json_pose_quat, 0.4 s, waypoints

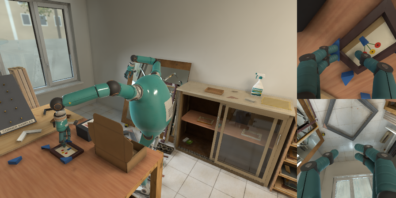R 383 -310 127, 35 -7 -93, 24 97 2, 35, tips 0 -27 146, 12 26 147, -12 26 147. L 149 770 36, 1 -2 -100, -58 82 -2, 36, tips 0 27 145, 12 -26 145, -12 -26 145. Base. Camera -608 1313 637, 38 -84 -38, -91 -42 2
{"right": {"position": [0.383, -0.310, 0.127], "rotation": [0.183, 0.122, 0.975, -0.013], "gripper": 0.035, "thumb": [0.000, -0.027, 0.146], "index": [0.012, 0.026, 0.147], "middle": [-0.012, 0.026, 0.147]}, "left": {"position": [0.149, 0.770, 0.036], "rotation": [0.003, -0.302, 0.953, -0.010], "gripper": 0.036, "thumb": [0.000, 0.027, 0.145], "index": [0.012, -0.026, 0.145], "middle": [-0.012, -0.026, 0.145]}, "base": [0.000, 0.000, 0.000]}

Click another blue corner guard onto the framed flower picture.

{"right": {"position": [0.383, -0.307, 0.128], "rotation": [0.184, 0.121, 0.975, -0.014], "middle": [-0.012, 0.026, 0.146]}, "left": {"position": [0.148, 0.773, 0.032], "rotation": [0.001, -0.303, 0.953, -0.011], "index": [0.012, -0.027, 0.147], "middle": [-0.012, -0.026, 0.147]}}
